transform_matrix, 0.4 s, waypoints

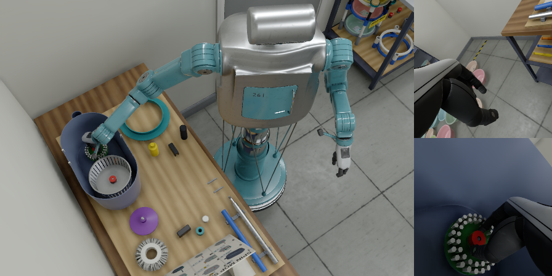R 126 -750 68, 3 4 -100, -54 -84 -5, 13, tips 13 26 124, 16 64 126, 7 44 66. L 319 280 188, 0 0 -100, -99 -13 0, 22, tips 15 -21 124, 15 -72 125, 6 -43 74. Base. Camera 979 -244 1775, -46 0 -89, 3 100 -2
right matrix: 0.839 -0.543 0.033 0.126 -0.544 -0.838 0.042 -0.750 0.005 -0.053 -0.999 0.068; gripper: 0.013; thumb: 0.013 0.026 0.124; index: 0.016 0.064 0.126; middle: 0.007 0.044 0.066
left matrix: 0.134 -0.991 -0.004 0.319 -0.991 -0.134 0.000 0.280 -0.001 0.004 -1.000 0.188; gripper: 0.022; thumb: 0.015 -0.021 0.124; index: 0.015 -0.072 0.125; middle: 0.006 -0.043 0.074
base: 0.000 0.000 0.000

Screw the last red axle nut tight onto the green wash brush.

right matrix: 0.416 -0.908 0.049 0.126 -0.910 -0.415 0.022 -0.750 0.001 -0.053 -0.999 0.069; gripper: 0.000; thumb: 0.015 0.031 0.123; index: 0.016 0.059 0.125; middle: 0.007 0.044 0.065
left matrix: 0.134 -0.991 -0.004 0.319 -0.991 -0.134 0.000 0.280 0.000 0.004 -1.000 0.188; index: 0.015 -0.073 0.125
